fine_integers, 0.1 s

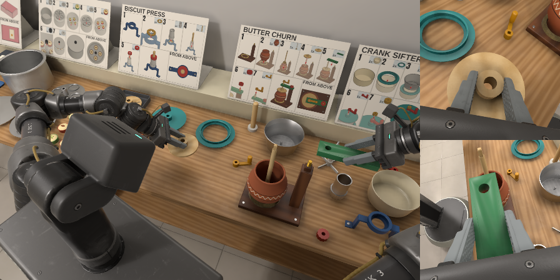R 622 -242 322, -19 70 -69, 97 26 0, 41. L 520 270 132, 52 -49 -70, -69 -72 -1, 35. Camera 5 -251 931, 54 41 -74, 60 -80 -1
62203,-24203,32201,-14754,-19257,-6330,4098,51998,26993,13225,24667,-9897,10498,3469

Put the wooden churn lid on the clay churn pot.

62175,-24198,32215,-14747,-19249,-6327,3102,52757,22615,17208,24255,-10423,10245,22
